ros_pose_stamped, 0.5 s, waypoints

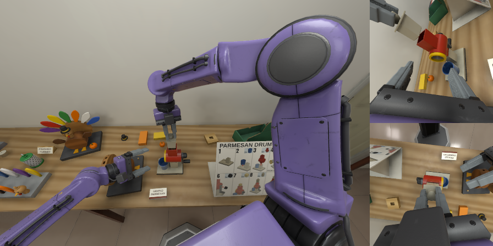R 453 -103 1143, -25 2 -97, 8 100 1, 21. L 447 25 1038, 29 -87 -39, -53 20 -83, 80. Base. Camera 125 -31 1547, 65 -27 -71, -38 -92 0
right_pose: {position: {x: 0.4530, y: -0.1027, z: 1.1433}, orientation: {x: -0.038, y: -0.991, z: -0.007, w: 0.127}}
right_gripper: {position: 0.0211}
left_pose: {position: {x: 0.4469, y: 0.0251, z: 1.0376}, orientation: {x: 0.315, y: -0.773, z: 0.549, w: 0.038}}
left_gripper: {position: 0.0797}
base: {forward: 0.0000, left: 0.0000, turn_left: 0.000}

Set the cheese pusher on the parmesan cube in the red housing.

right_pose: {position: {x: 0.4537, y: -0.1029, z: 1.1232}, orientation: {x: -0.042, y: -0.991, z: -0.008, w: 0.127}}
right_gripper: {position: 0.0163}
left_pose: {position: {x: 0.4471, y: 0.0249, z: 1.0376}, orientation: {x: 0.315, y: -0.773, z: 0.549, w: 0.037}}
